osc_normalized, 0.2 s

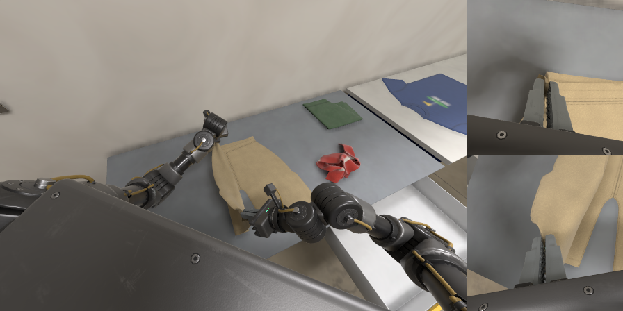R 288 44 987, 7 69 -72, 90 -35 -26, 4. L 611 306 924, 40 28 -88, 57 -82 0, 6. Base. Head 20 54. Camera 119 25 1552, 55 20 -81, 34 -94 0

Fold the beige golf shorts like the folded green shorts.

[0.132, -0.141, 0.025, 0.018, 0.037, -0.001, 0.98, 0.069, -0.074, 0.018, 0.003, -0.004, -0.018, 0.92, 0.000, 0.000, 0.000, 0.000, 0.000]
